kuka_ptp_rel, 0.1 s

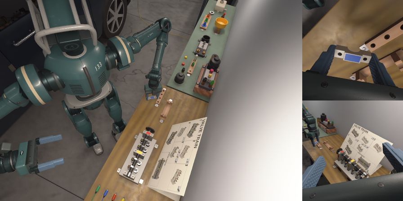R joints 10 72 9 118 -36 61 -77, 380 -218 1251, 20 96 -18, 92 -12 38, 110. L joints 61 106 -109 142 50 -50 29, 194 359 898, 13 -5 -99, 34 94 0, 63. Torso joints 477. Base. Camera 687 -89 1903, -40 36 -84, 55 83 9

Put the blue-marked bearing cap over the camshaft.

L: PTP_REL {A1 1.96, A2 -4.30, A3 4.00, A4 -0.50, A5 4.34, A6 -4.66, A7 -0.28}
L: GRIP(53.1)
